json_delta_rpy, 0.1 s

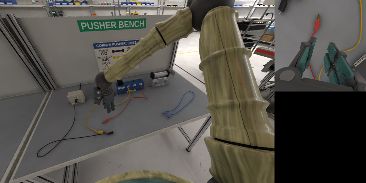R 633 38 915, 12 5 -99, 89 44 13, 31. Base. Camera 134 -23 1427, 75 -20 -63, -25 -97 0

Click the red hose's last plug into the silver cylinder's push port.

{"arm": {"position": {"x": -5.6, "y": 7.8, "z": -6.6}, "rotation": {"roll": -0.8, "pitch": 1.8, "yaw": 1.6}}}
